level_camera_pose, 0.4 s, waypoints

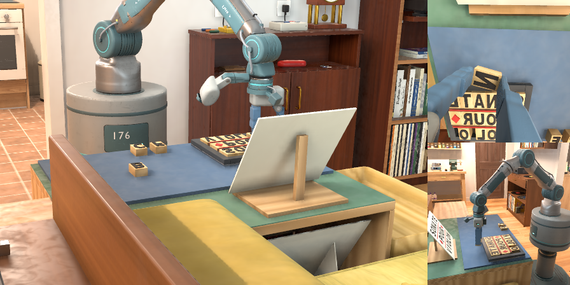R 128 438 1540, 0 100 0, -98 0 -19, 49. Base. Camera 515, 1 28 96, 100 -2 0
R532610635500600500402500481049 B500500500

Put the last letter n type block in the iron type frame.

R535605661500600500406500533041
